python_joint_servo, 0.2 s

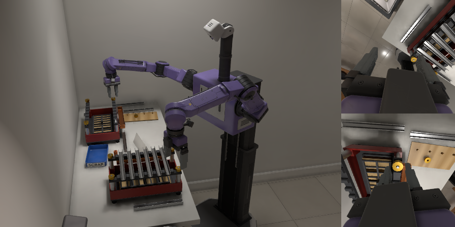R joints 126 94 67 81 -49 -128 133, 393 -642 1052, 0 0 -100, -98 18 0, 34. L joints 141 18 17 64 5 -97 36, 602 301 1162, 0 0 -100, 0 -100 0, 94. Torso joints 782. Base. Camera 1298 1228 1975, -52 -72 -46, -81 59 -1
right.servo_j([2.198, 1.648, 1.173, 1.416, -0.854, -2.238, 2.323])
right.gripper.move(0.034)
left.servo_j([2.459, 0.313, 0.296, 1.114, 0.087, -1.700, 0.633])
left.gripper.move(0.094)
torso.move(0.782)
base.move(0.000, 0.000, 0.000)

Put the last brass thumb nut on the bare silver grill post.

right.servo_j([2.223, 1.771, 1.255, 1.604, -0.754, -2.435, 2.393])
right.gripper.move(0.039)
left.servo_j([2.464, 0.314, 0.295, 1.121, 0.085, -1.697, 0.633])
